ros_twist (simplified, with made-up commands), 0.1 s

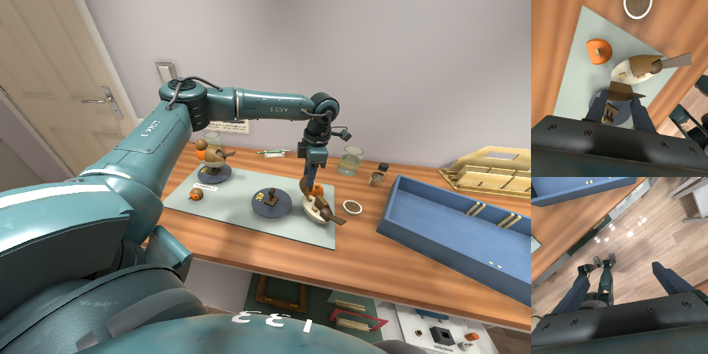R 354 -325 320, 0 0 -100, 0 -100 0, 110. L 525 196 147, 0 1 -100, -83 -56 -1, 40. Base. Head 36 39. Camera 99 51 491, 63 46 -62, 59 -81 0

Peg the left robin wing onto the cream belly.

right_twist: {linear: {x: 0.000, y: 0.000, z: 0.000}, angular: {x: 0.00, y: 0.00, z: 0.00}}
right_gripper: {position: 0.110}
left_twist: {linear: {x: -0.082, y: -0.112, z: 0.032}, angular: {x: 0.01, y: 0.02, z: 1.68}}
left_gripper: {position: 0.028}
cmd_vel: {linear: {x: 0.000, y: 0.000}, angular: {z: 0.00}}
head: {pan: 0.00, tilt: 0.00}
